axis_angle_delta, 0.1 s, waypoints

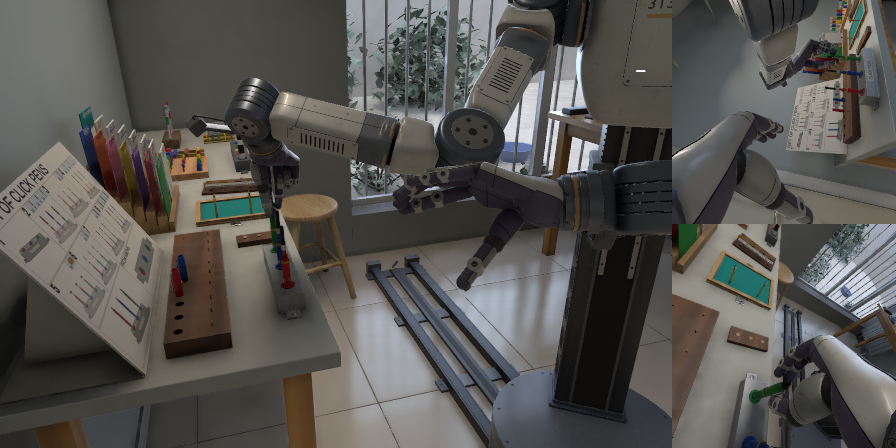R 330 -646 128, 1 0 -100, -96 -27 -1, 24, tips 15 28 125, 24 66 125, 6 67 125, -10 41 60, -22 41 54. L 564 -299 208, 48 -71 -52, 51 71 -49, 96, tips 15 12 123, 21 -106 124, 4 -106 125, -13 -107 122, -28 -104 102. Base. Camera 1085 -207 453, -85 -35 -39, -36 93 -4

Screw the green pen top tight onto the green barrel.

right position: 0.0 0.2 0.0; rotation: -0.01 0.01 1.00 37.5; gripper: 2.4; thumb: 0.0 0.0 0.0; index: 0.0 0.0 0.0; middle: 0.0 -0.1 0.1; ring: 0.0 -0.1 0.3; little: 0.1 -0.1 0.5
left position: 0.0 0.0 0.0; rotation: 0.40 0.89 -0.23 0.6
base: 0.0 0.0 0.0
